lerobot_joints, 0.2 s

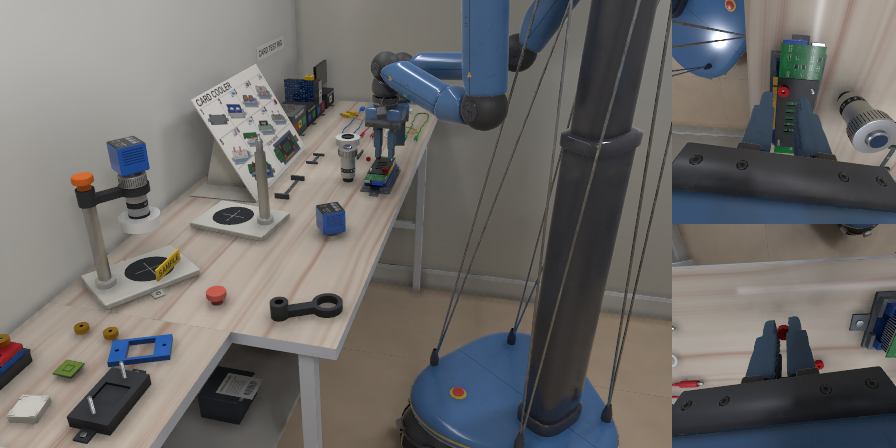R joints -31 23 64 0 -87 -16, 499 37 55, 0 0 -100, -74 68 0, 12. L joints 2 -14 117 0 -103 -58, 343 223 103, 0 0 -100, 83 55 0, 24. Torso joints 839. Base. Camera -806 1163 646, 74 -50 -45, -57 -82 -2
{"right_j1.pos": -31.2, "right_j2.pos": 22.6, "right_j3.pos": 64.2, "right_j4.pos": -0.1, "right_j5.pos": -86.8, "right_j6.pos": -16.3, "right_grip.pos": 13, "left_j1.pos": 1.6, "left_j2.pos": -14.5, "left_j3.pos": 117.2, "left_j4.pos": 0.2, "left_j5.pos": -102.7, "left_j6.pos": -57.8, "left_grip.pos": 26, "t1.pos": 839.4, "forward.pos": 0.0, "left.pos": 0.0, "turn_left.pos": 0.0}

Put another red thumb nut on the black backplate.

{"right_j1.pos": -27.3, "right_j2.pos": 18.1, "right_j3.pos": 71.3, "right_j4.pos": -0.1, "right_j5.pos": -89.4, "right_j6.pos": -16.2, "right_grip.pos": 0, "left_j1.pos": 0.6, "left_j2.pos": -13.2, "left_j3.pos": 116.4, "left_j4.pos": 0.2, "left_j5.pos": -103.2, "left_j6.pos": -46.1, "left_grip.pos": 26, "t1.pos": 839.4, "forward.pos": -0.1, "left.pos": 0.0, "turn_left.pos": 0.0}
